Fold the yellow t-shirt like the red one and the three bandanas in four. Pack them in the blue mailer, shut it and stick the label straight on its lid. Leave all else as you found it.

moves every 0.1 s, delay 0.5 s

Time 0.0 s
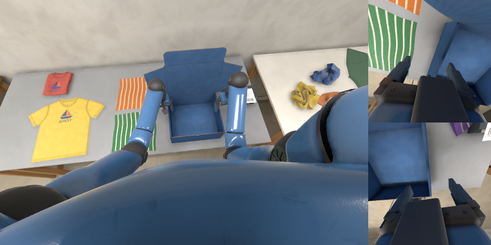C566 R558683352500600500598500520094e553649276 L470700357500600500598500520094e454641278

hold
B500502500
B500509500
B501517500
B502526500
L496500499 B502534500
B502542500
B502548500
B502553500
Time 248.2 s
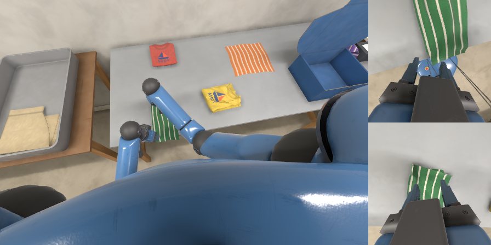C566 R469684363500596529585484551055e522640290 L460687311513597522596493474055e445650221

R519498478504486499500 L501499498507511505500
R517498478505486499500 L501499498507511506500
R515499478505486499500 L501498498507511506500
R512499478505487498500 L501498498507511505500
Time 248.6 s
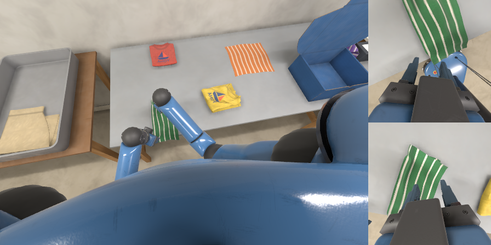C566 R477683354495593537572478566055e533647278 L460686310510595531590505457055e443648216

R509499479505487498500 L500499498507510506500
R507500480506487497500 L500500498507510507500
R506502480507488496500 L502500499506511508500
R505503480507489495500 L503501498505510509500
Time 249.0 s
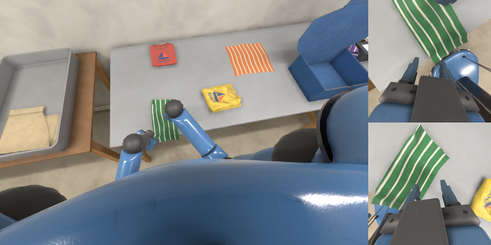C566 R485682344487590541555472578055e545650266 L461686310507591540581518444055e441647210

R505505481507490495500 L503503499505510510500
R505506481507490495500 L504504499506510510500
R504507481507489495500 L505504499506510509500
R503509481507489494500 L506505499505510509500
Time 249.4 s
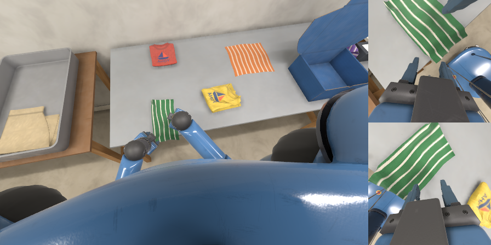C566 R489682334482587546538463585055e555651255 L461686309506588548569531435055e438645204

R503510482507489494500 L507506500505510509500
R502511483507489495500 L507506500505510509500
R500511484507490496500 L507506500505510509500
R499511486506491496500 L506505501505509508500
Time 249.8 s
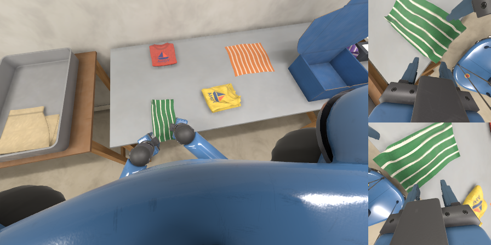C566 R491684327481584552523453585055e565649249 L462687308501584554554544429055e433643202

R499509489505493496500 L505505500504507506500
R499507491504494497500 L505504500503505505500
R499504494502496498500 L503503500502503503500
R500503496501498499500 L502501501501502502500
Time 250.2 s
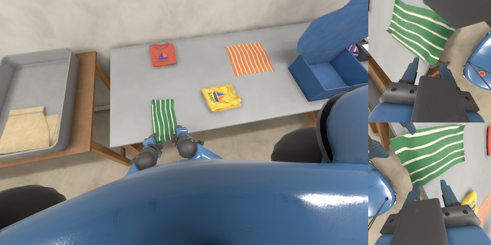C566 R493689318479579558502441581055e574647246 L466690308498579561533558426055e427642203

hold
hold
R499500500
hold
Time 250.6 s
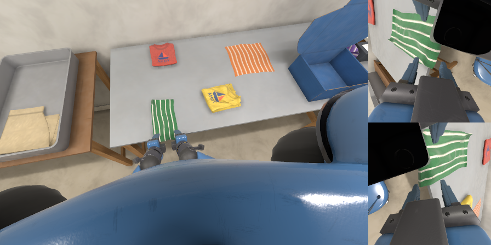C566 R492692313477576561491436576055e580646247 L468692308497576565521564426055e424642204

R500500500
hold
R500501500 L500501500501500500500
R500504500501500500500 L500502500
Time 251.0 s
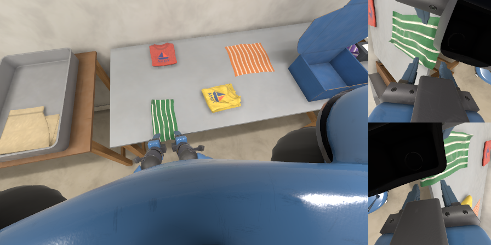C566 R492693312476575561489435575055e580646247 L468692308497575566519565426055e423642205

R500508501503500501500 L499504500502500500500
R499512501504500501500 L499505501503500500500
R499513503505500501500 L498507502504500501500
R499511505507500502500 L497508503506500502500
R498507507509500502500 L497508504509499502500
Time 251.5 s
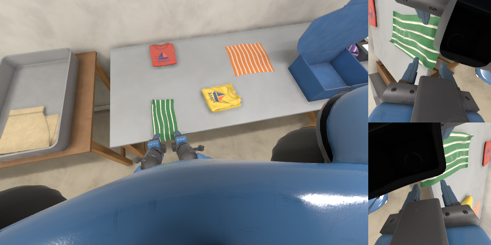C566 R492693312476575561489435575055e580646247 L468692308497575566519566427055e423642205

R497502510510501502500 L497508506510499502500
R498497509509501502500 L497505506508500501500
R500494503 L498501504504500500500
R500495499
